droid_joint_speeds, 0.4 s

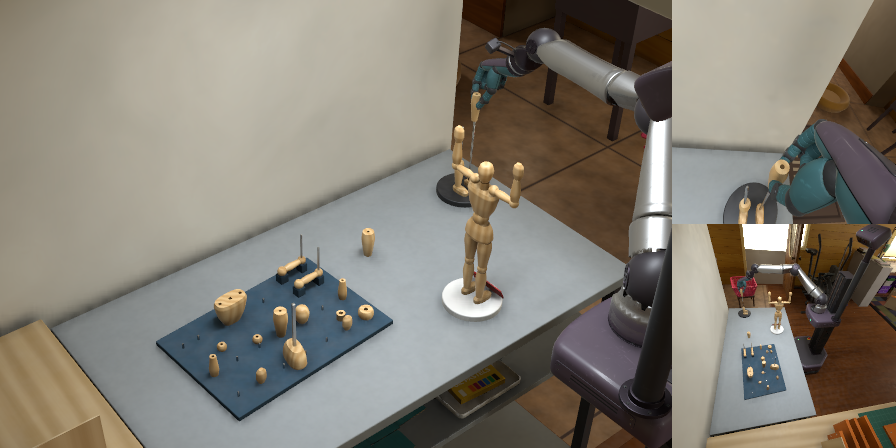R joints 48 63 58 49 -38 46 16, 758 -237 256, 14 34 -93, 93 -37 0, 8, tips 16 30 124, 16 63 125, 7 45 62, -10 43 56, -22 42 51. Torso joints 606. Base. Camera -703 1328 1517, 62 -49 -61, -62 -79 0

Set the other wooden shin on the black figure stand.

[0.00, 0.02, -0.02, 0.03, 0.00, -0.05, 0.00, 1.00, 0.000, 0.000, 0.000, 0.000, 0.000, 0.000, 0.000, 0.000, 0.000, 0.000, 0.000, 0.000, 0.000, 0.000, 0.000, 0.000, 0.000, 0.000, 0.000]
